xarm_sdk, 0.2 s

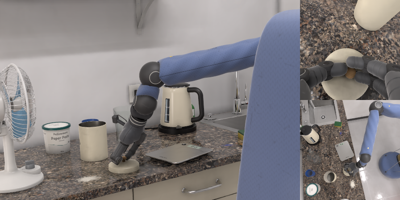R 950 5 37, 55 9 -83, 47 -86 21, 5, tips 0 -16 158, 15 3 158, -15 19 161. Camera -484 736 538, 84 -51 -18, -52 -85 -4
arm.set_servo_cartesian([949.9, 4.9, 37.3, 165.5, -31.0, 36.4])
arm.set_gripper_position(26)
arm.move_thumb(0.0, -16.3, 158.5)
arm.move_index(15.2, 2.8, 157.5)
arm.move_middle(-15.2, 18.9, 160.6)

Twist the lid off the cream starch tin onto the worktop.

arm.set_servo_cartesian([949.9, 4.8, 36.8, 165.5, -31.0, 36.4])
arm.set_gripper_position(49)
arm.move_thumb(0.0, -19.3, 158.5)
arm.move_index(15.2, 5.8, 157.5)
arm.move_middle(-15.2, 21.4, 160.6)
